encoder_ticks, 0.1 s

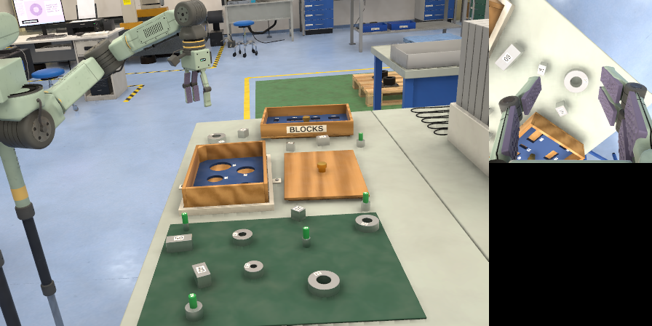R joints -63 108 69 93 69 109 112, 699 108 999, -1 -1 -100, -51 86 0, 72. Torso joints 579. Base. Camera 707 -1304 1357, 7 92 -38, 99 -11 -8
1336,3273,2837,3106,2838,3286,3328,72,579,0,0,2048

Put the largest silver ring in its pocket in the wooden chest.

1339,3259,2893,3066,2879,3244,3316,72,578,0,0,2048
